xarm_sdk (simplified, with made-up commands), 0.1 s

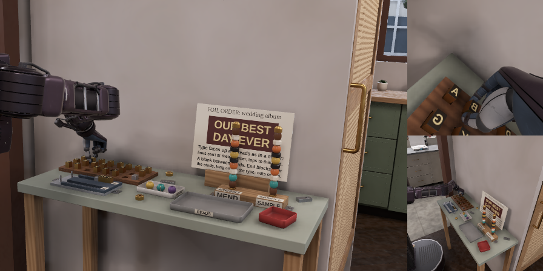R 584 148 25, 0 0 -100, 99 14 0, 8, tips 13 25 105, 13 53 106, 5 37 62, -9 34 55, -18 33 50. Base. Camera -541 -975 462, 83 51 -21, 53 -85 5
arm.set_servo_cartesian([584.1, 148.1, 25.2, -180.0, -0.1, 98.2])
arm.set_gripper_position(82)
arm.move_thumb(12.5, 24.6, 104.5)
arm.move_index(12.9, 52.8, 105.8)
arm.move_middle(5.0, 37.0, 62.2)
arm.move_ring(-8.7, 34.2, 55.1)
arm.move_little(-18.1, 32.9, 50.3)
base.move(0.0, 0.0, 0.0)

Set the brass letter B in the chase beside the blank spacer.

arm.set_servo_cartesian([583.7, 147.7, 28.5, -180.0, 0.0, 98.2])
arm.set_gripper_position(49)
arm.move_thumb(12.5, 27.0, 104.2)
arm.move_index(13.0, 50.9, 105.4)
arm.move_middle(5.0, 37.1, 62.3)
arm.move_ring(-8.7, 34.3, 54.4)
arm.move_little(-17.9, 32.9, 50.4)
